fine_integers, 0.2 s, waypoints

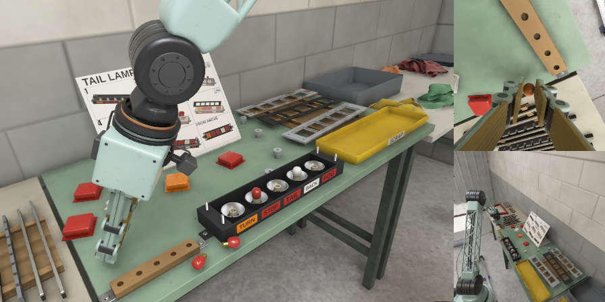R 901 265 59, 41 6 -91, -14 99 0, 20. Base. Camera 606 619 444, 19 -86 -46, -98 -19 -5
90053,26467,5920,-1887,27067,390,2010,0,0,0

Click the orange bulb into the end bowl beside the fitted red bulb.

88298,24798,8809,-1971,28384,264,1458,5,18,-1
